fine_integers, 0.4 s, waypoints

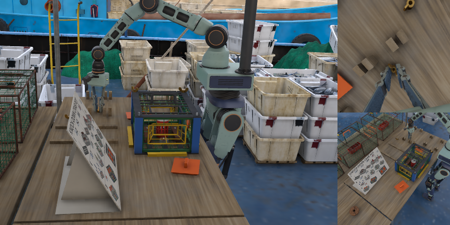R 600 -99 25, 0 0 -100, 93 -38 0, 17. Base. Camera 508 2009 681, -12 -94 -31, -99 11 4
59991,-9895,2484,-26059,-17517,-25,1707,0,0,0

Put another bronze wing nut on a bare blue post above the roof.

59722,-9212,5631,-26060,-17521,-32,0,4,-7,0
